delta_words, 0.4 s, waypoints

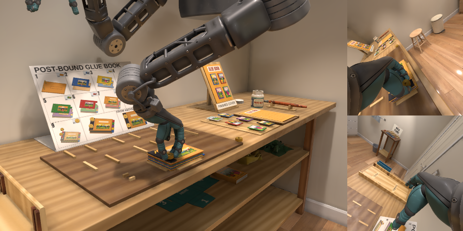R -331 -100 830, 0 100 0, -69 0 -73, 96, tips 15 -12 123, 21 106 124, 4 106 125, -13 107 122. L -11 281 698, -1 100 0, -71 -1 -70, 17, tips 17 -31 124, 24 -62 125, 6 -64 125, -10 -43 56. Base. Camera 333, 0 24 97, 100 0 0

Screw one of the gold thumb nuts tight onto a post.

R right 0 L left 1 away 3 cw 47 tipright 1 close 15t499488497i499506498m500507498r500500500 B500500500
